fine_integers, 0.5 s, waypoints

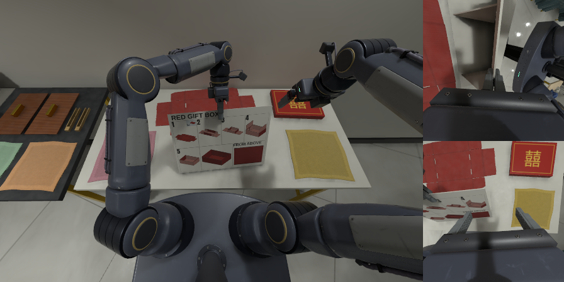R 414 -282 374, 37 4 -93, 10 -99 0, 100. L 459 -37 253, -49 -5 -87, -87 -10 49, 3. Base. Head 0 60. Camera 40 -1 775, 50 0 -87, 0 -100 0
41381,-28153,37435,-30598,-1548,-5894,10000,45918,-3709,25307,20296,-18164,-4836,282,0,0,0,3,10448

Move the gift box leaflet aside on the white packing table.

41384,-28156,37430,-30601,-1549,-5894,10000,45998,-3508,29919,20258,-18005,-4823,338,2,0,0,3,10437
